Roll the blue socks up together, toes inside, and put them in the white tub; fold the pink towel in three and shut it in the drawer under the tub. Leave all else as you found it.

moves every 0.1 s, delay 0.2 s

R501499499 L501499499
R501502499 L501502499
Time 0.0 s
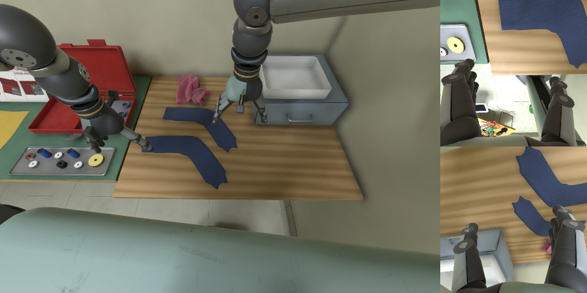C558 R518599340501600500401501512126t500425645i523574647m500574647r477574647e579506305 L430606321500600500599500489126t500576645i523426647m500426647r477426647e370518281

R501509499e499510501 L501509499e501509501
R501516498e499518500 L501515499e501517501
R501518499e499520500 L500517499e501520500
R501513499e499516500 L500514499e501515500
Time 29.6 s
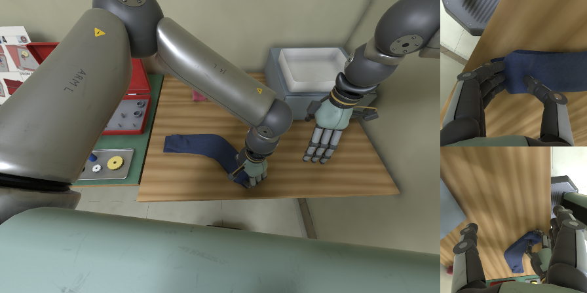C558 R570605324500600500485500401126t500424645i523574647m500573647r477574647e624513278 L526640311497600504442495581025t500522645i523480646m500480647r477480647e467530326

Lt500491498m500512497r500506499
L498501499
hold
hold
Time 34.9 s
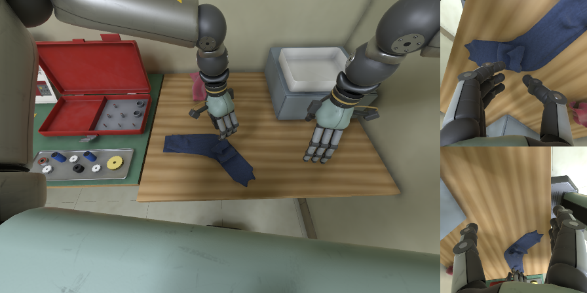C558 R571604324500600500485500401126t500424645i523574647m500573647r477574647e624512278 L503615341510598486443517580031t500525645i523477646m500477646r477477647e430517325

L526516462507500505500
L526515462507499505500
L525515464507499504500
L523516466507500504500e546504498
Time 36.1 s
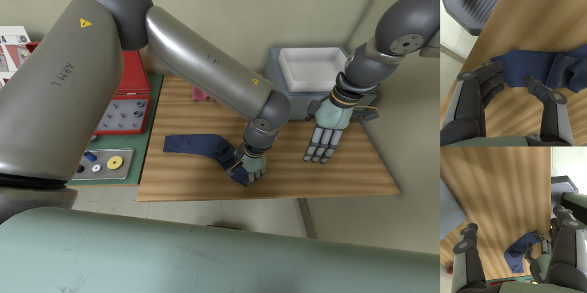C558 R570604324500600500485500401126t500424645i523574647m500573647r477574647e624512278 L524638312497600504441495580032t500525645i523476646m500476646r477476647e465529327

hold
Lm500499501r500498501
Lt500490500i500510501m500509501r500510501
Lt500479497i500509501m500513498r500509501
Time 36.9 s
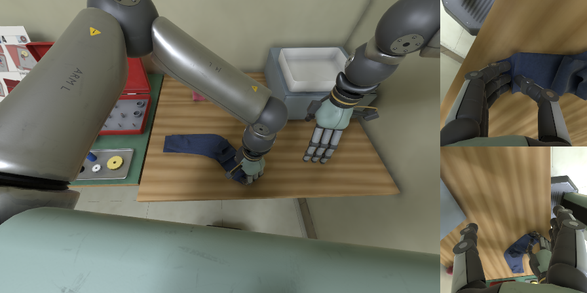C558 R570604324499600500485500401126t500424645i523574647m500573647r477574647e624513278 L524640312497600504441496581001t500508643i523487646m500489644r477487647e464530327

Li500501500
hold
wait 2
L494484506498500498500
L489467513495500496500e467480502
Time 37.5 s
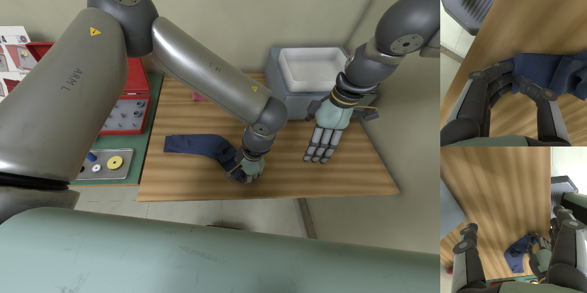C558 R570604324500600500485500401126t500424645i523574647m500573647r477574647e624513278 L524640312497600504441495581000t500508643i523490646m500491645r477490646e464530327

L483465520492500494500e456480502
L479472524492500494500
L477483528492500494500
L476494530492500495500
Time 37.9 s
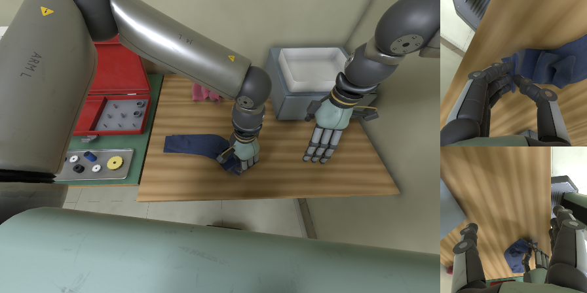C558 R570605324499600500485500401126t500424645i523574647m500573647r477574647e624513278 L519629319504600495441506580000t500508643i523490646m500491645r477490647e452524328

L476505531493500496500
L477512530495500496500
L478516527
L482516522
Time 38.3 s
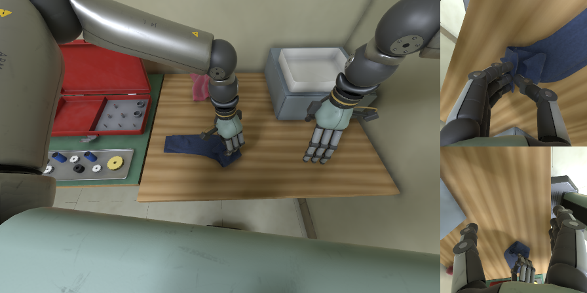C558 R571605324499600500485500401126t500424645i523574647m500573647r477574647e624513278 L508628334512598484442520579000t500508643i523490646m500491645r477490647e432526328

L490509512500500500500
L496502503
hold
hold
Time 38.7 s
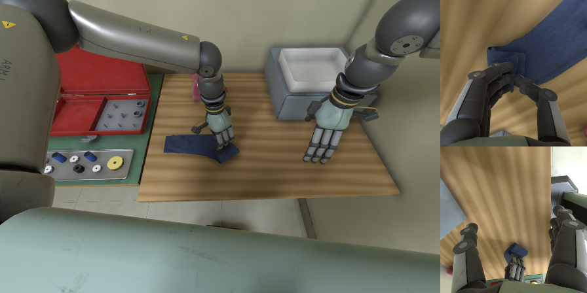C558 R571605324500600500485500401126t500424645i523574647m500573647r477574647e624513278 L503633341512598483442521579000t500508643i523490646m500491645r477490647e430529328

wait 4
Lt500506502i500498501m500496502r500498500
Lt500511502i500494500m500492502r500494500
Lt500517502i500491500m500486502r500491500
Lt500514501i500489500m500487501r500489500
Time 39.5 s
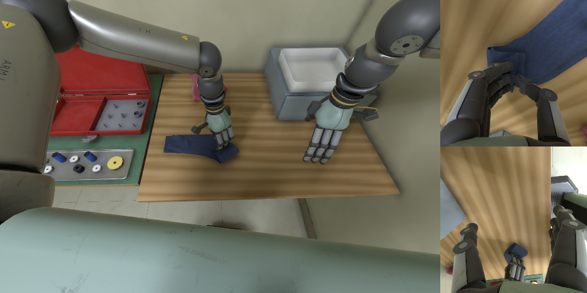C558 R571605324500600500485500401126t500424645i523574647m500573647r477574647e624513278 L503633341512598483442521579000t500509644i523490647m500491645r477490647e430529328

Lt500508500m500492500
Lm500497499
hold
hold
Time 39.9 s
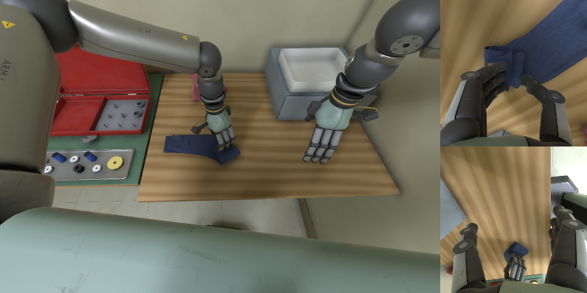C558 R571605324500600500485500401126t500424645i523574647m500573647r477574647e624513278 L503633341512598483442521579029t500524645i523479647m500477647r477478647e430529328

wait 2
L498490501
L497480502
L497475503e498484495
L497474502
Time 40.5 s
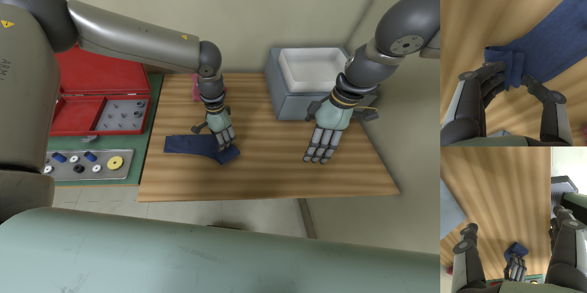C558 R571605324500600500485500401126t500424645i523574647m500573647r477574647e624513278 L502630341512598483442521579030t500525645i523477647m500477646r477477647e429527328

L498467501
L499463500
L499475499
L499492499
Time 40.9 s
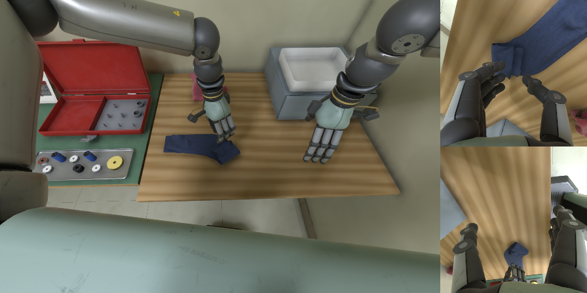C558 R571604324500600500485500401126t500424645i523574647m500573647r477574647e624512278 L502617342512598483442521579030t500525645i523477647m500477646r477477647e427518325

hold
hold
hold
hold
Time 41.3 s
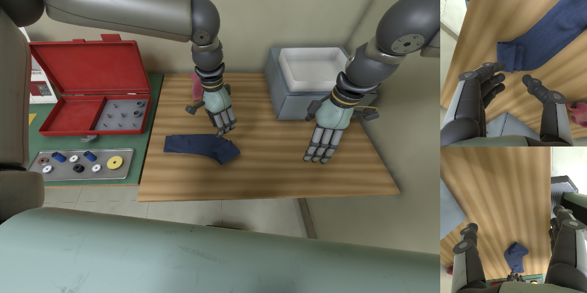C558 R571604324500600500485500401126t500424645i523574647m500573647r477574647e624513278 L502613342512598483442521579030t500525645i523477647m500477646r477477647e427517324

L507510487509500506500t500499500i500501500m500501500r500501500
L516520477517501512500
L521524473520502515500e559494502
L520524475520501514500e568496498
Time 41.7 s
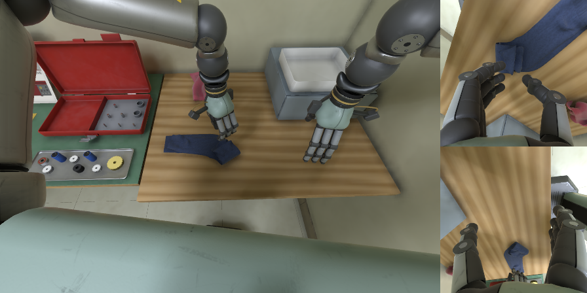C558 R571604324500600500485500401126t500424645i523574647m500573647r477574647e625512277 L504616339506599491441511580029t500524645i523478647m500477646r477478647e430517324

L515524479518501512500e562504497
L511523484513501509500e553511496
L506523490507501505500e534514498
L501523495e517516501
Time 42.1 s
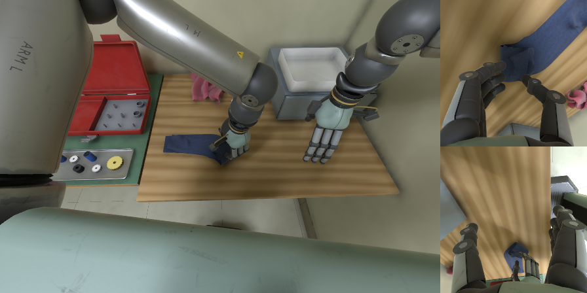C558 R570605324499600500485500401126t500424645i523574647m500573647r477574647e623513278 L511627330487597519444477580028t500524645i523478647m500478646r477478647e456516325

L499523497e508517503
L499521499e505515503
L499513499
hold
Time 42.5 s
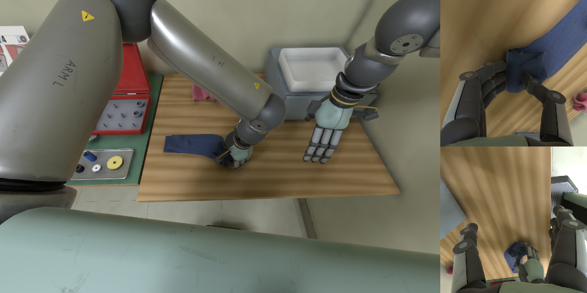C558 R570604324500600500485500401126t500424645i523574647m500573647r477574647e624512278 L512638328484596522445472579028t500524645i523478647m500478646r477478647e467522324

Li500499500
Lr500498500
Li500498500
Lm500499501r500497501
Lt500500499r500497501
Li500498501
Li500498501m500498501r500497501
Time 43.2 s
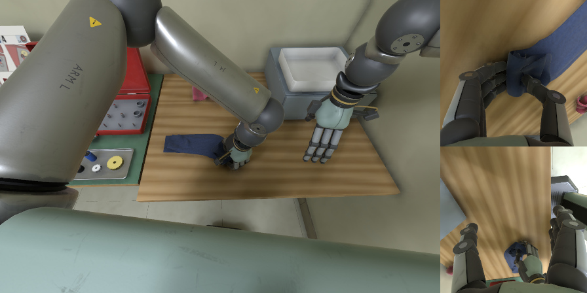C558 R570604324500600500485500401126t500424645i523574647m500573647r477574647e624513278 L512639328484596523445472579027t500524644i523478646m500479646r477479646e467524325

Lr500496501
hold
L499501499501500500500i500500501m500501501r500500501
L499501500504500502500t500496500i500504500m500504500r500504500
L499501500507500505500i500505500m500505500
L498501501508500506500r500504500
L498501501508500506500t500496500
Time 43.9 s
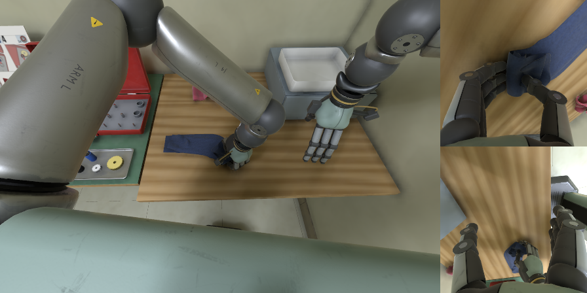C558 R571604324500600500485500401126t500424645i523574647m500573647r477574647e624513278 L513639328482595526446468578024t500522644i523481646m500481647r477481646e472525323

Lt500495499i500502500m500502500r500502500
L498500500502500501500t500483493i500508497m500508497r500508497
Lt500474487i500514495m500515495r500514495
Lt500479490m500512496r500512496
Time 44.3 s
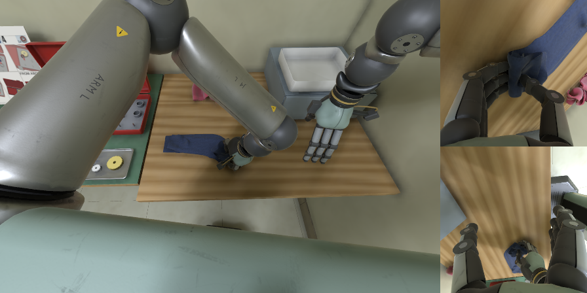C558 R570604324499600500485500401126t500424645i523574647m500573647r477574647e623512278 L512639329476591534448459575017t500519644i523484646m500484646r477484646e477525321

Lt500489496i500506499m500508498r500506499
Lt500495499i500501501m500507498r500502500
Lt500494500i500497503m500512496r500499502
Lt500493500r500499502
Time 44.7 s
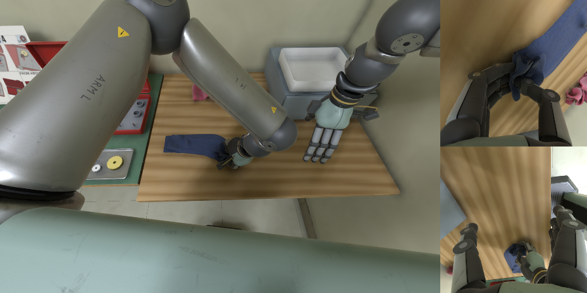C558 R570604324500600500485500401126t500424645i523574647m500573647r477574647e624512278 L512640329476591534448458575004t500509641i523494644m500487646r477491645e478525321

hold
hold
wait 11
L494487502491500494500
L490475504482499487500
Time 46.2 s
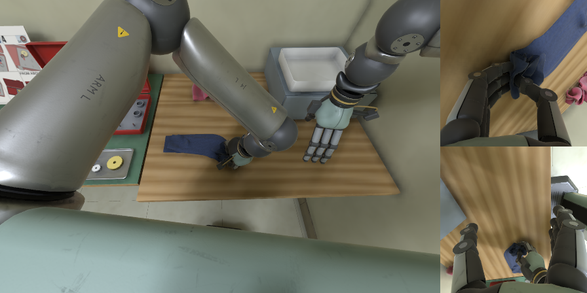C558 R570604324500600500485500401126t500424645i523574647m500573647r477574647e624512278 L512639329476591534448458575003t500509644i523490646m500488646r477489647e478525321

L486471507479498484500
L486475507480496484500
L486480507484490484500
L485485508486485485500
